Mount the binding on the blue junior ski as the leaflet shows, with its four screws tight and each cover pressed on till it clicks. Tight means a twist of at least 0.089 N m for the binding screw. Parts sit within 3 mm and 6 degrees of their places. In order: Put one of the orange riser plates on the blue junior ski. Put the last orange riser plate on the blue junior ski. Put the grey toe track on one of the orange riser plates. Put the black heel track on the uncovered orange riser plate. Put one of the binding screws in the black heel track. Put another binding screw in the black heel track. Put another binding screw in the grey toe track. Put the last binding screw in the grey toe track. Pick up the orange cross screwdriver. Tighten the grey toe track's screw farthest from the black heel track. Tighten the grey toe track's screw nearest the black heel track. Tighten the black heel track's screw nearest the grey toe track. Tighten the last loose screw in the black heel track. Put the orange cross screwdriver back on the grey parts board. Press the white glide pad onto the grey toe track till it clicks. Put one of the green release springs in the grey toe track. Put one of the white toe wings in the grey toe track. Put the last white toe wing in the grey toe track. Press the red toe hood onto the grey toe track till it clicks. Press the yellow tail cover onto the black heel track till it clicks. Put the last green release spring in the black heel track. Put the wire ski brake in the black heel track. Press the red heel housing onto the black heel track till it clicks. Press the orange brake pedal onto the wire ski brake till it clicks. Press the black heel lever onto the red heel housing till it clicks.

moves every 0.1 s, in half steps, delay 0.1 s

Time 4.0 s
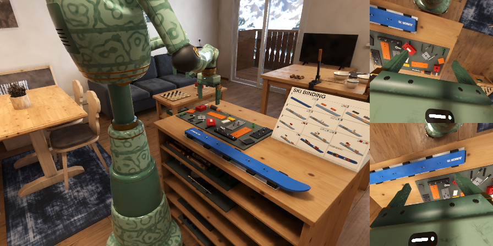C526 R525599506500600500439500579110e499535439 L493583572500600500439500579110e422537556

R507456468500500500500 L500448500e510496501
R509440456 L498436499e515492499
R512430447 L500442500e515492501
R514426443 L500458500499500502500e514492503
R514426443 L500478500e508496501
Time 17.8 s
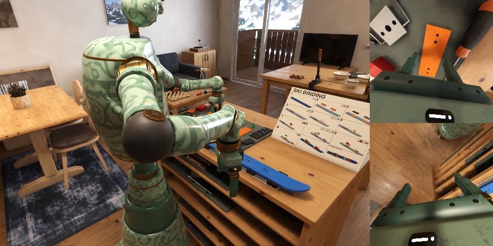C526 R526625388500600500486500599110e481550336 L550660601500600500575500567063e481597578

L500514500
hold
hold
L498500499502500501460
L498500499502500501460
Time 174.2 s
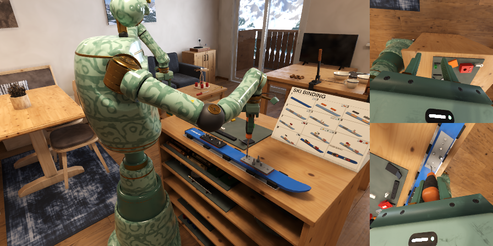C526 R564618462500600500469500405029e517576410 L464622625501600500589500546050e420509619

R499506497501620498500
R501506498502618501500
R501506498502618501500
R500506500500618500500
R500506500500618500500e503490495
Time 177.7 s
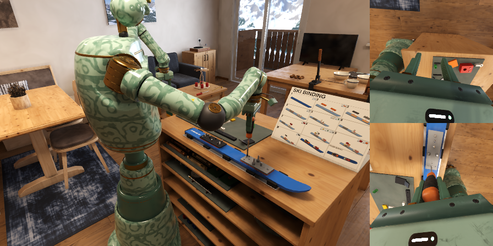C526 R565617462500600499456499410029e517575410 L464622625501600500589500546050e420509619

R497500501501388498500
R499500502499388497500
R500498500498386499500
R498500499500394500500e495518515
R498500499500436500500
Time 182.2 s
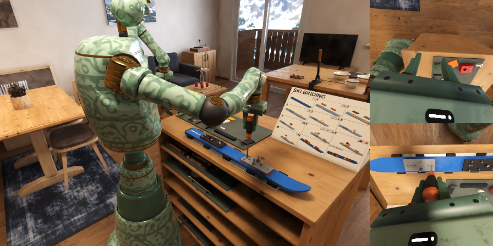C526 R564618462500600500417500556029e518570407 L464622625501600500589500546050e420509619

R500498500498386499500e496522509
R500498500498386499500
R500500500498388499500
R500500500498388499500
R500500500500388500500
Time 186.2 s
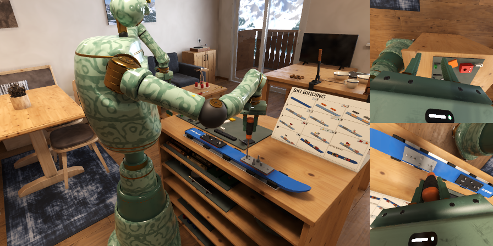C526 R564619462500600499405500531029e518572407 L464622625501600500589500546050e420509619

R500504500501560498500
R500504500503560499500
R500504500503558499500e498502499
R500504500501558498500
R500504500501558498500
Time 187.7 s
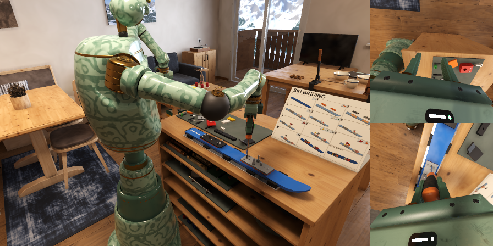C526 R564619462500600499536501593029e519565406 L464622625501600500589500546050e420509619

R502504501503556499500
R500500500500492500500
hold
hold
hold
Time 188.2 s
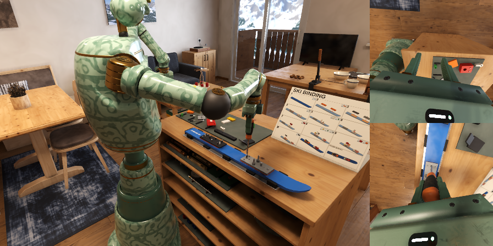C526 R564619462500600499547501588029e520564406 L464622625501600500589500546050e420509619

hold
R500500500500504500500
R500500500500506500500
R500498500500504500500
hold
R500494500
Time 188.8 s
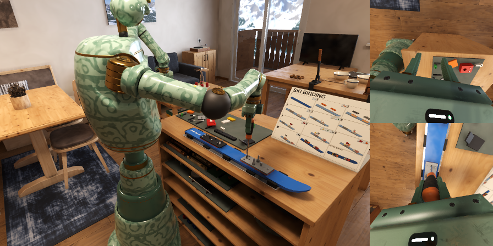C526 R564619462500600499550501587029e520563406 L464622625501600500589500546050e420509619

R500490500
hold
R499496497
hold
hold
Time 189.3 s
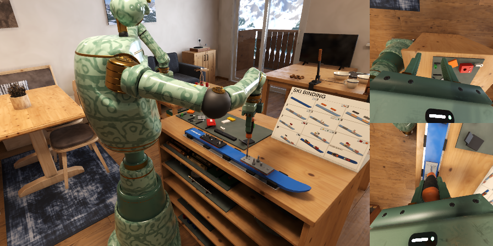C526 R564618462500600499550501587029e520563405 L464622625501600500589500546050e420509619

R500492500
R499486502500492500500
R497484501501454498500
R496484498501412498500
R496484498500394500500
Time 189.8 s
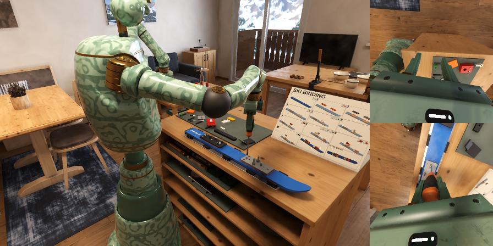C526 R564615462501600500528500596029e520562405 L464622625501600500589500546050e420509619

R495486502500392500500
R491488509498390499500e497520510
R487492516498390499500
R482494522498390499500
R480496526498390499500
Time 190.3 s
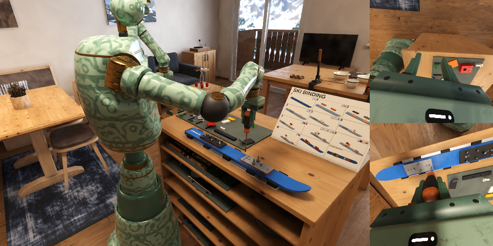C526 R562612464500600500431500573029e519566406 L464622625501600500589500546050e420509619

R479496528498390499500
R477498529498390499500e498526521
R475498532500390500500e498528526
R474500534500392500500e497526528
R475500532498392499500e497524528
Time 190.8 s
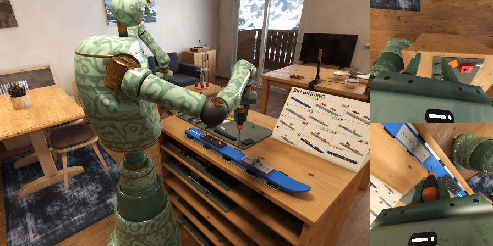C526 R556612473500600500403500477029e519572412 L464622625500600500589500546050e420509619

R474500534498390499500e496526530
R474500534500390500500e496522530
R474498534500390500500e500508522
R474498534500390500500e503498517
R474500534501390498500e504500520
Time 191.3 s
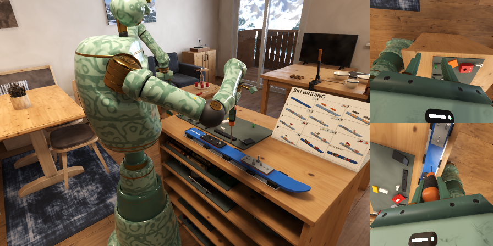C526 R549612482500600500471500404029e518577419 L464622625501600500589500546050e420509619

R475500532501392498500e502502519
R474500530498392499500e501500521
R476498530500390500500e503498521
R477498529500390500500e502500519
R479500525501390498500e503500517
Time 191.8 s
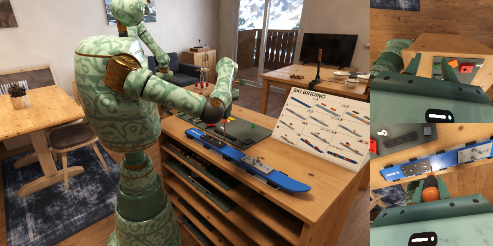C526 R542612490500600500568500426029e519577425 L464622625501600500589500546050e420509619

R483500521501390498500e499502515
R487504513500390500500e498504513
R491506509500398500500
R492508507500436500500
R495506506
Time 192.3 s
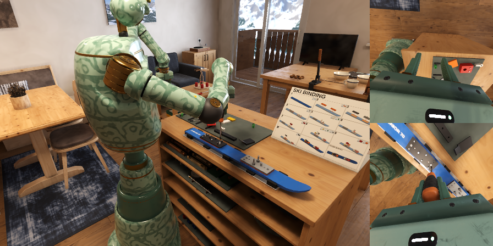C526 R538613495500600501599500515029e518579428 L464622625501600500589500546050e420509619

R496502504
R497502501500500500500
hold
hold
R501502498498500499500
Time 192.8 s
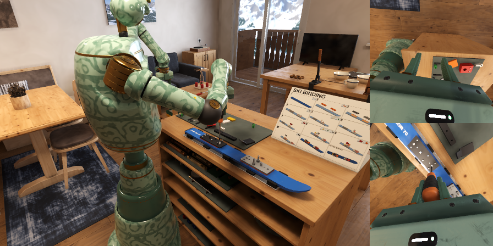C526 R538614496500600500598500519029e517580430 L464622625501600500589500546050e420509619

R501508498
R501510498
R498510499
R498512499
R500512500
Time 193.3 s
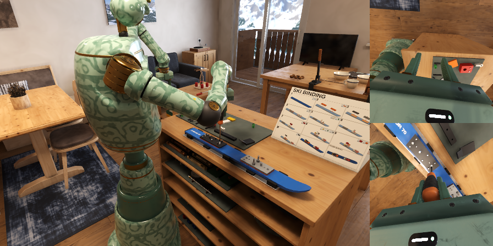C526 R538617495500600500598500519029e517582430 L464622625501600500589500546050e420509619

hold
hold
hold
R501506498500544500500
R501506498500590500500
R501506498502608501500e510482489
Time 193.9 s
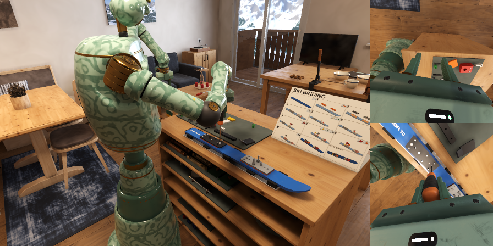C526 R538617496500600500600500506029e517581430 L464622625501600500589500546050e420509619

R501504498500610500500
R500504500500610500500
R501504498500608500500e508482493
R501504498500608500500
R501504498500610500500
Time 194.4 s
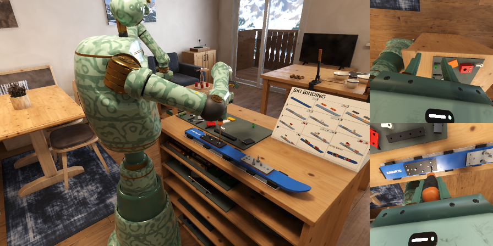C526 R538618495500600500558500418029e520575427 L464622625501600500589500546050e420509619

R501504498500610500500
R501504498502610501500e505482494
R500502500501610498500
R498502499501608498500
R500502500502608501500
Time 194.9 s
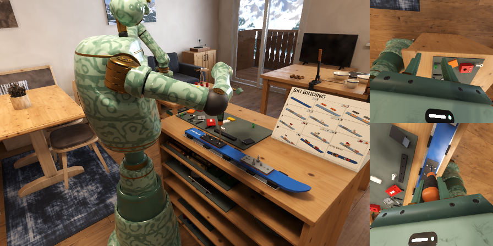C526 R538618495500600500460500408029e522569425 L464622625501600500589500546050e420509619

R500502500502608501500
R498502499503610499500e504482496
R498502499503610499500
R500502500502608501500
R500502500502608501500
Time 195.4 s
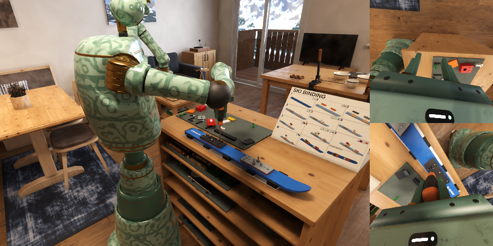C526 R538618495500600500401500487029e524562424 L464622625501600500589500546050e420509619

R499502502502608501500
R499502502502608501500
R499502502503608499500e503484499
R497502501503608499500
R499502502503608499500
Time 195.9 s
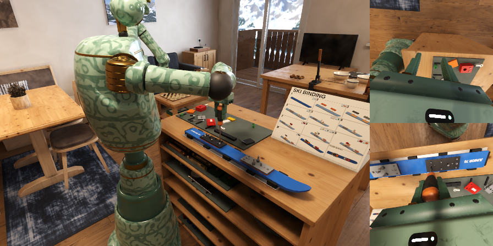C526 R538618495500600499438501578029e525555425 L464622625501600500589500546050e420509619

R499502502502608501500
R499502502502608501500
R499500502503596499500
R499494502503546499500
R500488500502488501500
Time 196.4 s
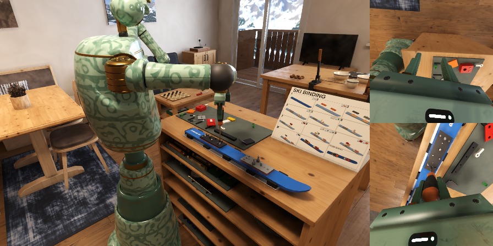C526 R538618495500600499531501595029e526548426 L464622625501600500589500546050e420509619

R500488500500436500500
R499494497498402499500
R501498498498390499500e497534496
R501500498500388500500
R501500498500388500500
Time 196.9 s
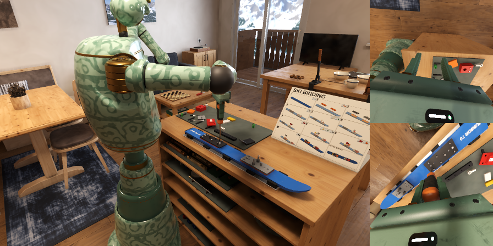C526 R538616495500600500472500596029e525552425 L464622625501600500589500546050e420509619

R501500498498386499500
R500500500498386499500
R500500500498388499500
R500498500499388497500
R500498500499386497500e493532501
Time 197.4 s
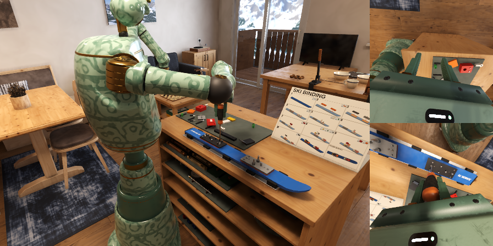C526 R538617495500600500402500522029e524559424 L464622625501600500589500546050e420509619

R501500498498386499500
R501500498498388499500
R500500500500388500500
R499500502500388500500
R500500500498388499500e492530507
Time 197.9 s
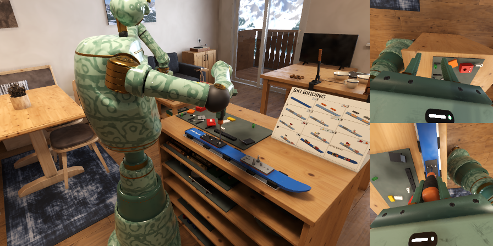C526 R538617495500600500434500425029e523566425 L464622625501600500589500546050e420509619

R500498500498386499500
R497500501498386499500
R497500501500388500500
R498498499500388500500e487532507
R498500499500388500500
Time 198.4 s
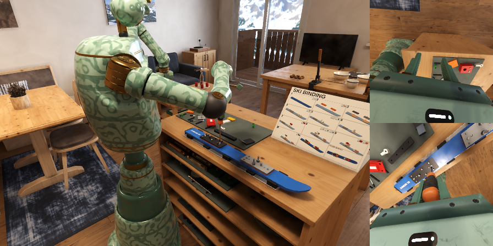C526 R538617495500600500534500406029e520573427 L464622625501600500589500546050e420509619

R498500499501386498500
R500500500501394498500
R500500500498436499500
R498502499498478499500
R498506499500496500500
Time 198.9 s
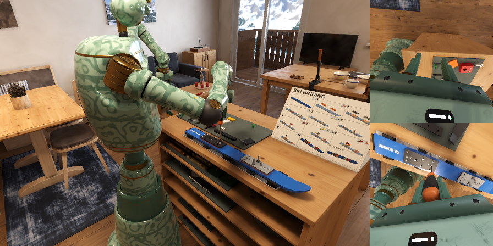C526 R538617495500600500595500470029e518580429 L464622625501600500589500546050e420509619

R500512500
R500508500
hold
hold
R500504500500550500500e501496498
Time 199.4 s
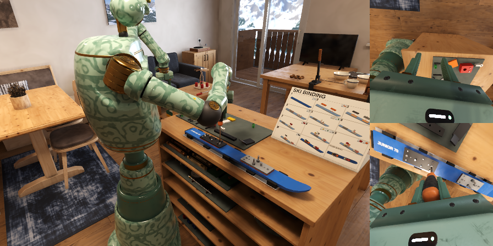C526 R538618496500600500596500472029e517581429 L464622625501600500589500546050e420509619

R500506500500598500500
R500506500500616500500
R501506498500618500500e511480492
R501506498502618501500
R501506498502618501500
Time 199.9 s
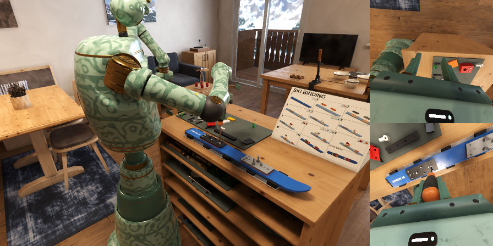C526 R538618496500600500538500407029e519577427 L464622625501600500589500546050e420509619

R500504500502618501500
R500504500502618501500e507480495
R500504500502618501500
R499504502502620501500
R497504501503620499500
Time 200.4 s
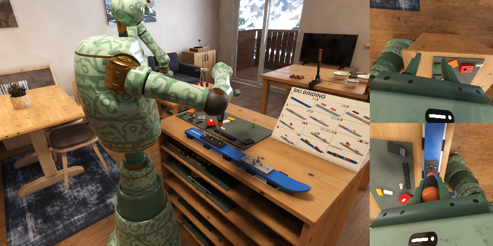C526 R539618495500600499434499425029e522569426 L464622625501600500589500546050e420509619

R497504501503618499500e504484496
R500504500503618499500
R499504502503618499500
R499504502504618500500
R500504500504618500500
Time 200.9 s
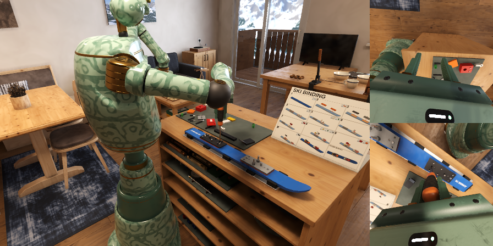C526 R538618495500600499403501525029e524562425 L464622625501600500589500546050e420509619

R500504500503618499500
R499504502503620499500e503482499
R499504502502620501500
R499504502502618501500
R499504502503618499500
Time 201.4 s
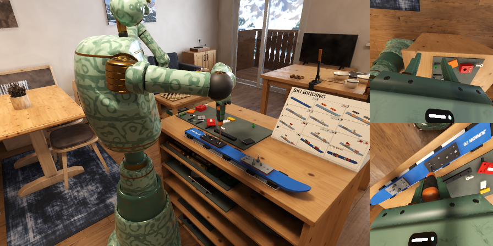C526 R538618495500600499479501598029e525555425 L464622625501600500589500546050e420509619

R499502502503608499500
R499496502503554499500
R499490502503490499500
R500488500502436501500
R499494497500404500500e497526492
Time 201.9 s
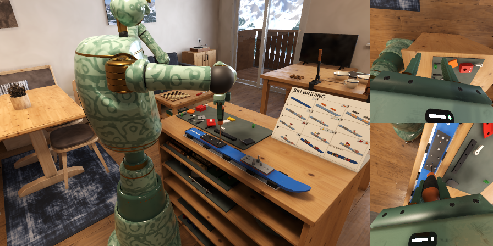C526 R538617496500600500522500598029e526550426 L464622625500600500589500546050e420509619

R501498498498390499500
R501500498498388499500
R501500498498388499500
R501500498498388499500
R501500498498386499500e494532499
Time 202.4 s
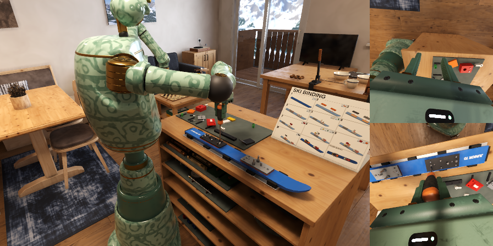C526 R538617495500600500427500569029e525557424 L464622625501600500589500546050e420509619

R500500500498386499500
R500500500498388499500
R500498500500388500500
R500498500500388500500
R501500498498386499500e491532504
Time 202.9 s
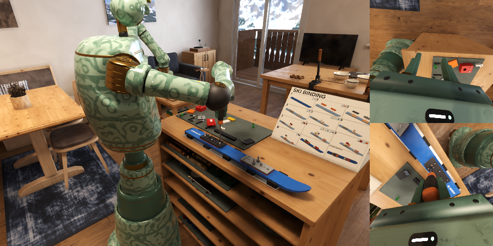C526 R538617495500600500405500469029e523564425 L464622625501600500589500546050e420509619

R500500500498386499500
R497500501500388500500
R499500502501388498500
R500500500499388497500
R498500499498386499500e488530510
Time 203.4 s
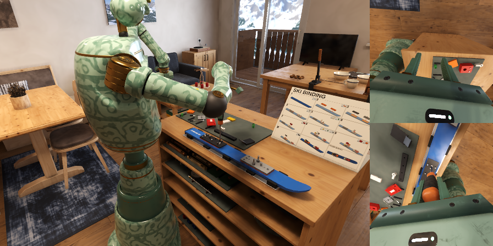C526 R538617496500600500481500402029e521572426 L464622625501600500589500546050e420509619

R498500499500386500500
R500500500500388500500
R500498500498388499500
R498498499498388499500e487528513
R497500501500394500500e490518506
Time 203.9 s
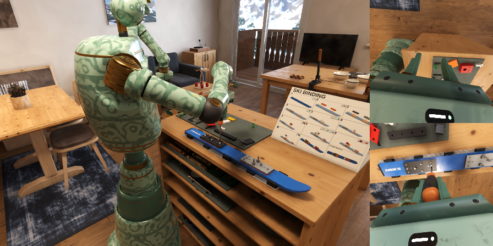C526 R539617496500600499577500437029e518578429 L464622625501600500589500546050e420509619

R497500501500434500500
R500502500
R498508499
R498512499500500500500
hold
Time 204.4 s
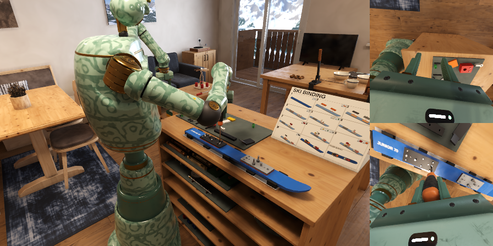C526 R538618496500600499596500472029e517581430 L464622625501600500589500546050e420509619

hold
hold
R501506498502550501500
R501506498503598499500
R501506498500616500500
R501506498500618500500
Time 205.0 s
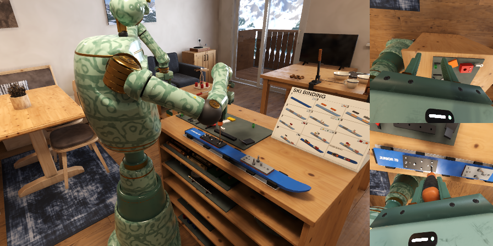C526 R538618496500600500580500440029e518579428 L464622625501600500589500546050e420509619

R501506498500618500500e509480491
R501504498500618500500
R501504498502618501500
R501504498502620501500
R500504500500620500500e506482496
